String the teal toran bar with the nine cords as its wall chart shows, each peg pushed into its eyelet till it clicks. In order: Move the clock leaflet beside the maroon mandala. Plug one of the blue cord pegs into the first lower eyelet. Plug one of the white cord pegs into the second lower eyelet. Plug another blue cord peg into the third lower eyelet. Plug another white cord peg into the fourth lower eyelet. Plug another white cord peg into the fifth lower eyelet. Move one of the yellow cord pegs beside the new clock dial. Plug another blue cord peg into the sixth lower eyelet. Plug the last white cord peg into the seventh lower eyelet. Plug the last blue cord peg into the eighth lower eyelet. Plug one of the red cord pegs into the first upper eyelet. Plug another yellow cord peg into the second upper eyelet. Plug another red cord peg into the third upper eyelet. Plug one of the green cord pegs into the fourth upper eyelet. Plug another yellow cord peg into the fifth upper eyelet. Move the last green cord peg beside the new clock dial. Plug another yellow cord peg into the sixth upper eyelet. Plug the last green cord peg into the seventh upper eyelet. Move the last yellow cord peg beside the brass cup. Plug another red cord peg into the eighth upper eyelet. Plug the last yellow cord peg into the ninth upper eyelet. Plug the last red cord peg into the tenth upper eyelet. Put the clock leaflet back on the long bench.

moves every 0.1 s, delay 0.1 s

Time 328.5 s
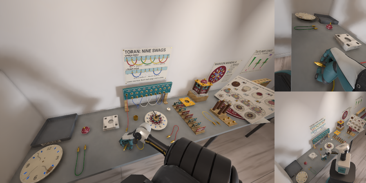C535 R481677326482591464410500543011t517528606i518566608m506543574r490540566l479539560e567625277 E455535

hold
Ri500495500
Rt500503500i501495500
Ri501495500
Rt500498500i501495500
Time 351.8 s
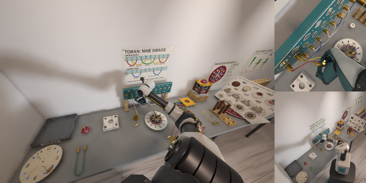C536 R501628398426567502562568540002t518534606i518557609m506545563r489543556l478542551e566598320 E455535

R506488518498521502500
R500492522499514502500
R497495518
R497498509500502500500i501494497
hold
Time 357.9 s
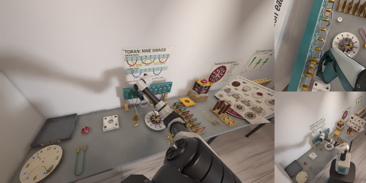C536 R503625409430566527570571510000t518536606i519553608m506543574r490540566l479539560e552602324 E455535

Ri501495499
Rt500503499i500498499m500500499
Rt501508497i501495497m500500497r500500498l500501498
R500498499t501513494i502491493r500500497l501500497
R499498501t501513494i502490493m500500497l501500497
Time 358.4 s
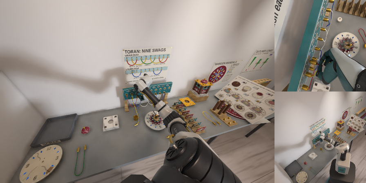C536 R503625409430566527570571510000t518536606i520549607m507544573r490540565l479539559e552602324 E455535

R498497504m500500497r500500497l501501497
R497497507m500500497r500500497l501500498
R497497509t501512494i502489493m500500497l500500498
R497497510m500500497r500501497l500500498
Rm500500497l500500498
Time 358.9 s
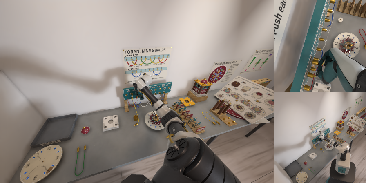C535 R502624412430566526570571510000t518537606i520549607m507544568r490540561l479539555e548602326 E455535

Ri502489492m500500497r500501497l500501498
R498498503m500500497r500501497l500501498
hold
Rm500501498l500501499
Rr500501499l500501499
hold
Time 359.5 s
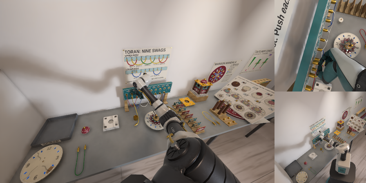C535 R502624413430566527570571510000t518537606i520549607m507545563r490542556l478542551e546602326 E455535

R499498501t501507496i501495495m500500502r500500501l500500501
R500498498500500500500t500498499i499507499m500499507r500499504l501498505
R500498497t500492501i498514500m500499507r500500506l500499505
R502498497t499490502i497516501m500500506r500499505l500499504
R508494494500501499500t499491503i497515502
R513491488500501498500t500497500i499506501m500500502r500500502l500500502
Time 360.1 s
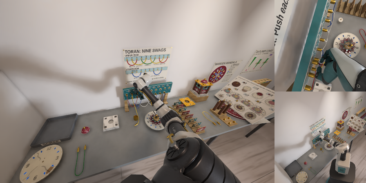C536 R503624411430566527570571510009t517529607i518564608m507544571r490541562l478540556e548602325 E455535

R515495480499502494500i500501500m499500503r500500502l501500502
R511505476498503490500i500498500r500500502
R504519475498506488500m500500502r500500502
R498531477498509487500r500500502l500499501
R493541479498511487500r500499501
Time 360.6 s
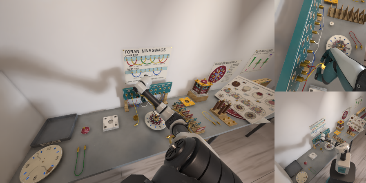C536 R508628403441575529579561504012t518528607i517566608m506544574r490541565l479540558e554603322 E455535

R490546481499512487500r500499501
R488549482500513487500
R487549481500513487500
R488542483500511489500
R491531486500508491500
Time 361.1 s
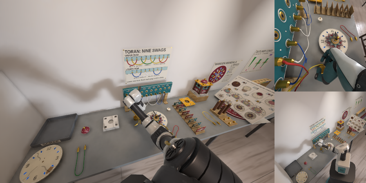C536 R504651394464586537589544486012t518528607i517566608m506544574r490540566l478539559e535619311 E455535

R495517492501505494500
hold
hold
hold
hold
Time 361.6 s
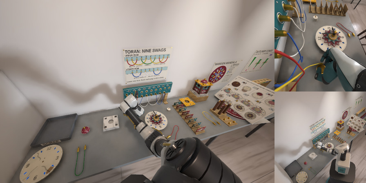C536 R503657392472588540591538481012t518528607i517566608m506544574r490540566l478539559e526622307 E455535

R500498498 B500502503
B500507513
B500515528
R498497498500500500500 B500523542
R497497497 B500529554
